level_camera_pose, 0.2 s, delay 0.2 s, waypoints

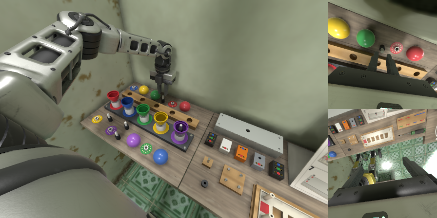R 378 102 -59, 0 100 0, 84 0 -55, 110. L -5 421 530, 0 100 -1, 90 -1 -44, 23. Base. Head 33 46. Camera 1314, 0 72 70, 100 0 0
R595526235500600500584500445110 L499605382500600499590499456023 B500500500 E500500

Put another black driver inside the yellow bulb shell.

L498606383500600500590500456023 B499500500 E496499
